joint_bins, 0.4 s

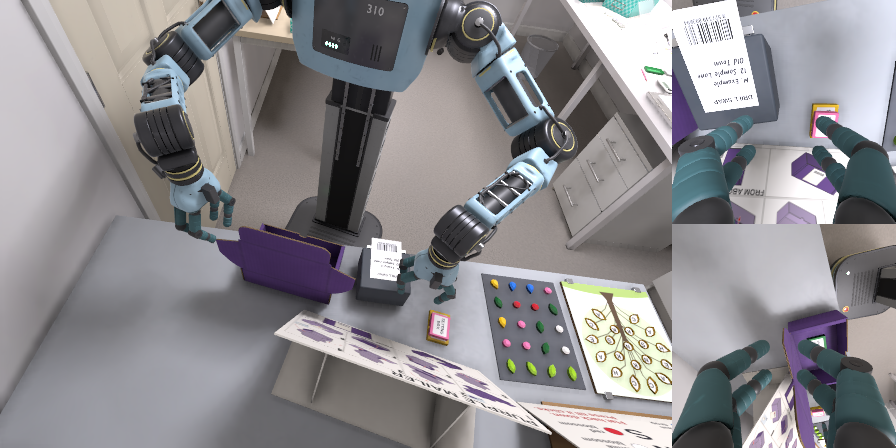R joints 61 27 -53 78 66 -97 -129, 560 -131 994, 4 17 -98, -98 19 0, 28, tips 19 -22 131, 19 22 131, -19 22 131, -19 -22 131. L joints 43 55 -52 94 65 -89 -54, 479 312 901, 0 -1 -100, -8 100 -1, 64, tips 18 41 131, 19 -40 131, -19 -40 131, -19 41 131. Torso joints 768. Base. Camera 880 176 1582, -58 -11 -81, -32 94 10

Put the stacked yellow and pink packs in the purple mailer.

128 128 128 128 128 128 128 65 128 128 128 128 128 128 128 128 128 128 128 128 124 131 130 90 131 146 90 148 128 128 128 128 128 128 128 128 128 128 128 128 128 128 128 128
